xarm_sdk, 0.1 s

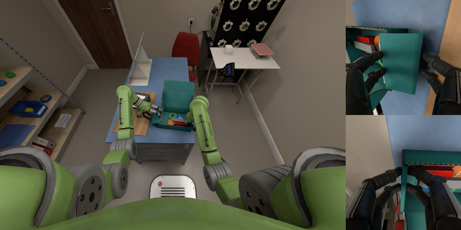R 476 -125 903, 17 -1 -98, 7 100 0, 2, tips 18 -7 145, 18 11 146, -18 9 145, -18 -10 146. L 531 123 903, -7 -55 -83, 12 82 -56, 70, tips 19 42 147, 18 -44 146, -18 -42 146, -18 42 147. Base. Head 0 57. Camera 103 0 1581, 54 0 -84, 0 -100 0
right.set_servo_cartesian([475.6, -124.9, 902.5, 179.8, 10.0, 176.2])
right.set_gripper_position(17)
right.move_thumb(17.9, -7.3, 145.3)
right.move_index(18.4, 11.1, 145.5)
right.move_middle(-18.4, 8.8, 145.3)
right.move_ring(-18.4, -9.9, 145.5)
left.set_servo_cartesian([531.2, 122.5, 903.0, -146.1, 0.2, 172.1])
left.set_gripper_position(475)
left.move_thumb(18.6, 42.1, 146.8)
left.move_index(18.4, -44.3, 146.3)
left.move_middle(-18.4, -42.0, 146.4)
left.move_ring(-18.4, 42.0, 146.8)
base.move(0.0, 0.0, 0.0)
head.move(0.1, 57.2)

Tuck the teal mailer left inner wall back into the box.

right.set_servo_cartesian([475.1, -124.4, 899.9, 179.8, 9.9, 176.4])
right.set_gripper_position(0)
right.move_thumb(17.2, 23.6, 123.5)
right.move_index(19.4, -32.9, 112.6)
right.move_middle(-17.4, -31.2, 115.3)
right.move_ring(-17.4, 31.9, 115.5)
left.set_servo_cartesian([530.1, 117.3, 900.6, -140.5, 0.2, 172.1])
left.set_gripper_position(431)
left.move_thumb(18.6, 38.0, 146.3)
left.move_index(18.4, -38.3, 146.3)
left.move_middle(-18.4, -35.9, 145.9)
left.move_ring(-18.4, 36.0, 146.3)
base.move(-0.1, 0.1, 0.0)
